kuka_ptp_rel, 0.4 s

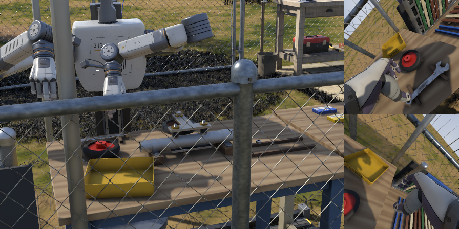R joints 82 44 -57 102 -121 95 -132, 604 -209 222, 0 0 -100, 100 -1 0, 48, tips 15 15 124, 24 78 125, 6 79 125, -10 40 66, -21 39 60. L joints 108 15 -104 126 63 -84 110, 418 -25 106, 0 1 -100, -100 8 0, 44, tips 15 -3 125, 16 -81 113, 6 -43 74, -10 -40 66, -21 -39 59. Torso joints 594. Base. Camera 2090 -86 651, -94 16 -31, 17 98 -2

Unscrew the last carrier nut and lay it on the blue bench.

R: GRIP(48.6)
L: PTP_REL {A1 3.75, A2 21.73, A3 -0.57, A4 2.68, A5 5.34, A6 18.23, A7 -35.58}
L: GRIP(25.4)
L: SET_thumb({thumb_x 1.3, thumb_y -12.3, thumb_z -17.5})
L: SET_index({index_x 1.0, index_y 6.7, index_z 0.6})
